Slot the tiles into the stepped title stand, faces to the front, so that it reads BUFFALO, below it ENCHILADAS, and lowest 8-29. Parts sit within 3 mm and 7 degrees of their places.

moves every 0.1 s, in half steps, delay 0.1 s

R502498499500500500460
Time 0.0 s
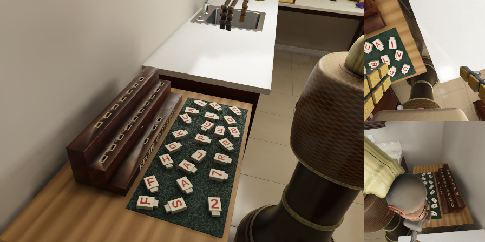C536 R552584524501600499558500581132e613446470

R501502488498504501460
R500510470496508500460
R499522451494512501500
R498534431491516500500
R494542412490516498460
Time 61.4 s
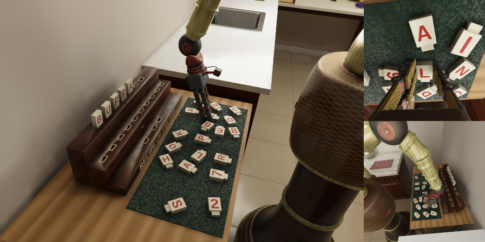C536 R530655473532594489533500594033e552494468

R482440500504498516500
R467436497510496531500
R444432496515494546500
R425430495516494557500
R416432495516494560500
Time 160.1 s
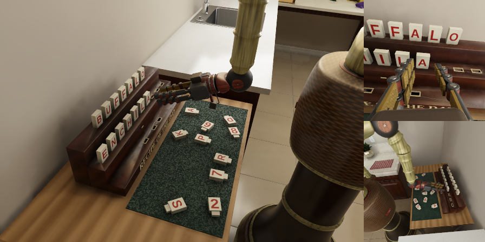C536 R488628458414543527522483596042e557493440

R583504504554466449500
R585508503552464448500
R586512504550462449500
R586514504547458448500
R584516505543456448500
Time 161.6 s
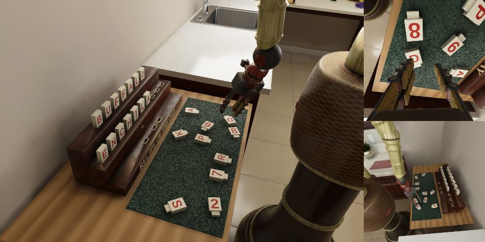C536 R549645462481593532404489476042e560475440

R516520501503488489500
R509508500
R504500500
hold
hold
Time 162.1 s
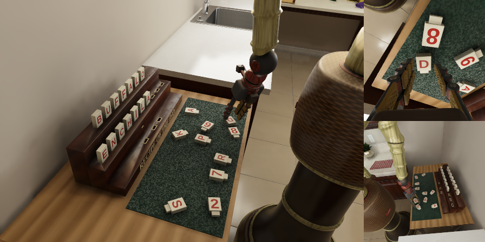C536 R552649462488594532407500464042e557479440

R504506500499500498500
R504514498496500497500
R504524498
R504528500500500500483
R504518500
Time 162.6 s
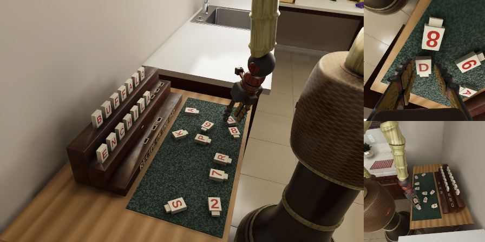C536 R553653461489595531407501464042e555482440

hold
hold
hold
hold
hold
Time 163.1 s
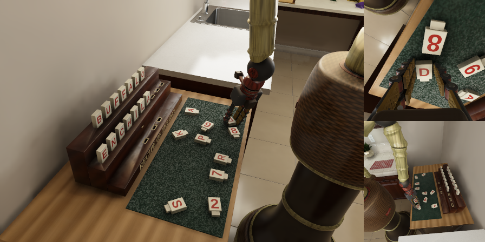C536 R553655461489594531407501464035e554485440

hold
hold
hold
R503494501
R503476501
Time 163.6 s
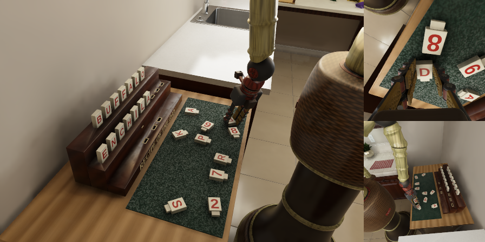C536 R553655461489594531407501464033e554485440

R501456502499504503500
R488448502497518515500
R473452505493534529500
R456456507487548541500
R441458508482556548500
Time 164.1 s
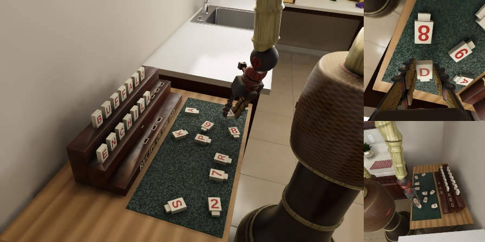C536 R549646462483594530403489477033e560476441

R430458510477558551500
R425460512475556552500
R423462513473556552500
R422464512469554553500
R420464511466552552500e499512514
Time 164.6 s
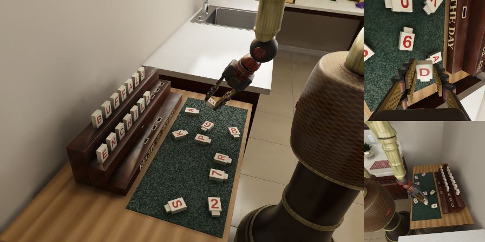C536 R530636465457586528421449533033e568471445

R418466512464550553500e486520512
R416468513461546555500
R417472514458544554500
R417474514456540553500
R417476514453538552500
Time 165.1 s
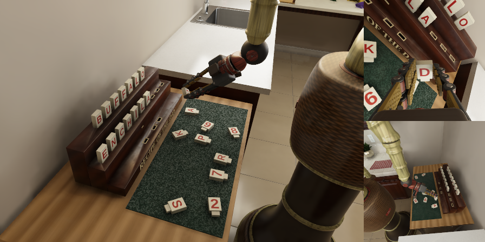C536 R507628468432568528475443578033e566476448

R420480515451534553500
R422486514451530553500
R434492512455524547500
R449500511461518538500
R463506508474512527500
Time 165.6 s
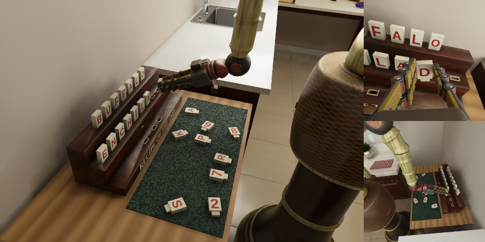C536 R485624472414543527521483596033e560490451

R476510506484506517500
R490506503493502508500
hold
hold
hold
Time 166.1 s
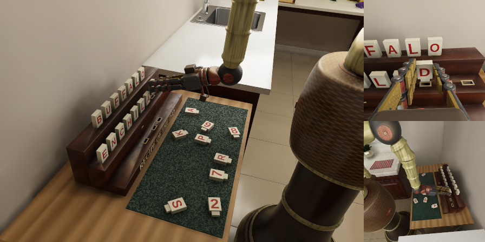C536 R479626473410534527528500596033e556498453

hold
hold
R503496501
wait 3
R505500502
R507502501
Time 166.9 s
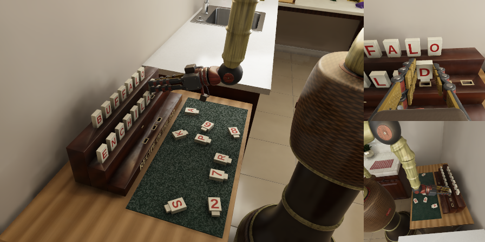C536 R479626473410534527528500596033e556498453

R504504500
R502506499
R503506501
R504506500
R504504500
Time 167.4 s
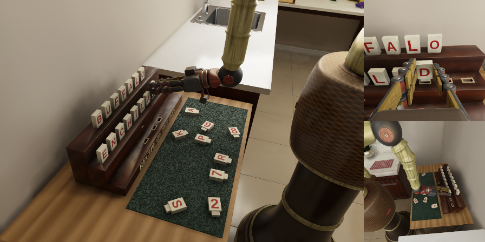C536 R479628473410534527528500596033e556500453

R503504501
R503504501
R503506501
R503508501
R503506501
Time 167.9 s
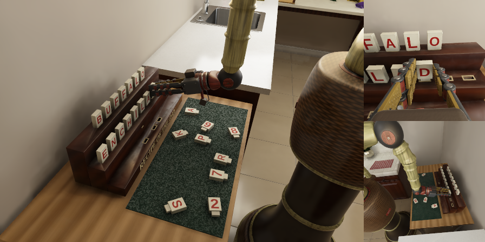C536 R479631473410534527528500596033e555502453

R503504501
R503502501
hold
hold
R503498501500502500510
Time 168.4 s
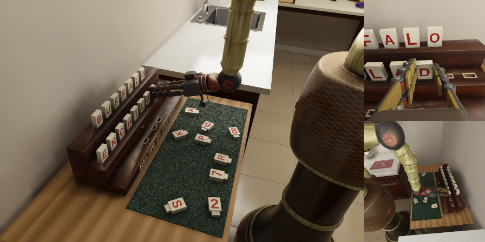C536 R479632473410534527528500596033e554504453

R503498501500502500508
hold
hold
hold
hold
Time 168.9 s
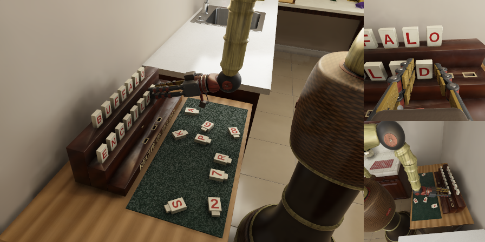C536 R479633473410534527529500596041e554504453

R514490497
R532484492
R545480490498498492500
R548480493496496475500
R546484501493494461500
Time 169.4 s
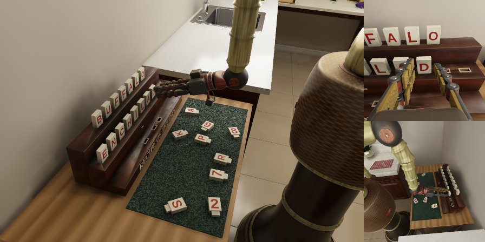C536 R486630472412539526528499596041e556500452

R544496506490494447500
R541506510485494438500
R540512511482494435500
R540516515482496435500
R537520514483498434500
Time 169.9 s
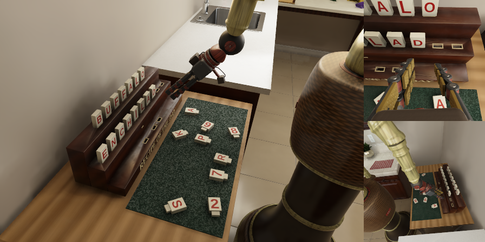C536 R497632473442580515522498598041e566477456

R533518516486500439500
R528516515488500452500
R522514511490498460500
R522518511489498458500
R525526514489498449500
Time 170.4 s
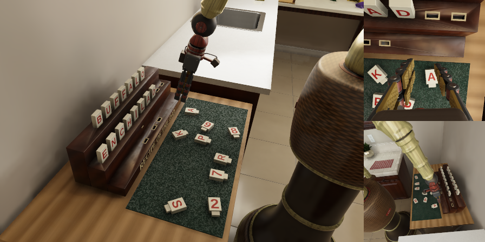C536 R504637477484599504520500598041e565475461

R526534516490496442500
R521536514490494447500
R517536511493496456500
R513532507496496471500
R509526504498498483500
